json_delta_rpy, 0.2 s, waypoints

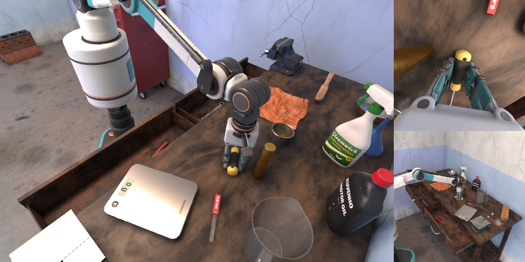R 542 -713 177, 0 -2 -100, -94 35 -1, 32. Camera 356 -1093 725, 11 69 -72, 99 -12 3

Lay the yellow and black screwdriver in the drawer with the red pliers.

{"arm": {"position": {"x": 0.1, "y": -0.1, "z": -0.2}, "grip": 0.19}}
